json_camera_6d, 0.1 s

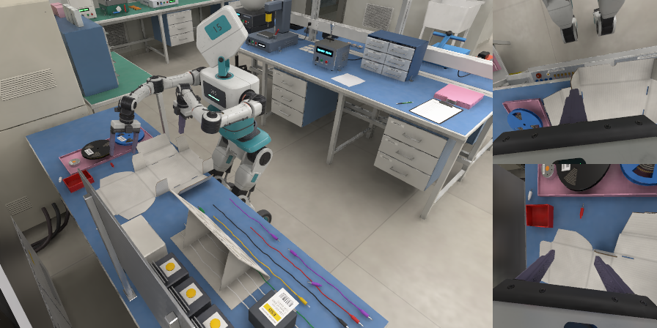R -625 -62 1625, -26 87 42, 73 -10 67, 100. L -365 -185 1798, -19 75 63, 62 59 -52, 0. Base. Camera 1909, 0 -78 -62
{"right": {"position": [-0.625, -0.062, 1.625], "rotation": [-0.630, -0.482, 0.609, 0.732, -0.104, 0.674], "gripper": 0.100}, "left": {"position": [-0.365, -0.185, 1.798], "rotation": [0.760, -0.295, 0.580, 0.623, 0.587, -0.517], "gripper": 0.000}, "base": [0.000, 0.000, 0.000]}

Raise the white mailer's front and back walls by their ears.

{"right": {"position": [-0.625, -0.063, 1.625], "rotation": [-0.628, -0.482, 0.611, 0.732, -0.100, 0.674], "gripper": 0.100}, "left": {"position": [-0.364, -0.185, 1.798], "rotation": [0.759, -0.292, 0.582, 0.622, 0.587, -0.517], "gripper": 0.000}, "base": [-0.044, 0.000, 0.000]}
